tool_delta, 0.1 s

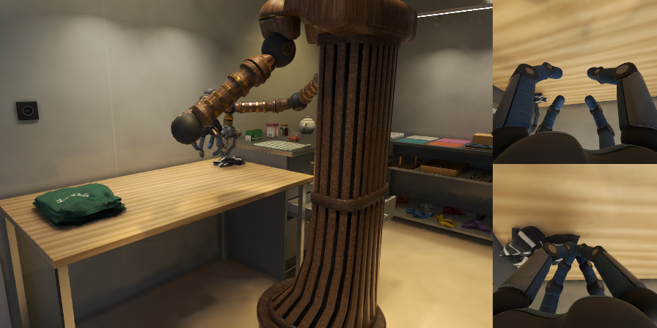R -134 415 2150, -11 99 8, -99 -11 -2, 7, tips 0 -12 181, 5 1 178, 0 14 182, -11 1 180. L -200 315 1701, -15 93 35, -31 29 -91, 72, tips 0 46 179, 46 0 179, 0 -46 179, -46 0 179. Base. Camera 1319, 0 22 98, 100 0 0

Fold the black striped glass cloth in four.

R497500500500500500493t500504497i500499499m499493496r504499498 L500500500500500500501t500499500i499500500m500500500r500500500 B500500500
